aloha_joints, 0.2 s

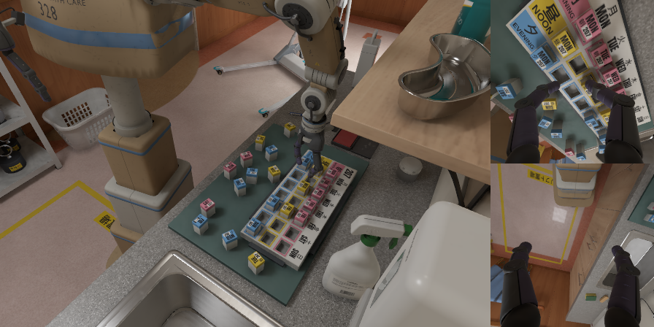R joints 116 -6 -89 100 -83 25 108, 283 -12 1274, 0 0 -100, 0 100 0, 126, tips 0 -74 146, 0 74 147. L joints 115 68 125 104 31 -4 -31, 13 602 1002, 0 1 -100, 69 72 0, 40, tips 0 29 146, 0 -28 146. Torso joints 743. Base. Camera 671 660 1640, -67 -25 -70, -35 94 1
[2.007, 1.181, 2.179, 1.823, 0.548, -0.064, -0.537, 0.32, 0.000, 0.029, 0.146, 0.000, -0.028, 0.146, 2.023, -0.100, -1.553, 1.748, -1.457, 0.437, 1.877, 1.00, 0.000, -0.074, 0.146, 0.000, 0.074, 0.147, 0.743, 0.000, 0.000, 0.000]

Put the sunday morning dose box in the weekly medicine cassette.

[1.919, 1.156, 2.235, 2.022, 0.604, -0.239, -1.083, 0.32, 0.000, 0.030, 0.146, 0.000, -0.028, 0.146, 2.023, -0.100, -1.553, 1.748, -1.457, 0.437, 1.877, 1.00, 0.000, -0.074, 0.146, 0.000, 0.074, 0.147, 0.743, 0.000, 0.000, 0.000]
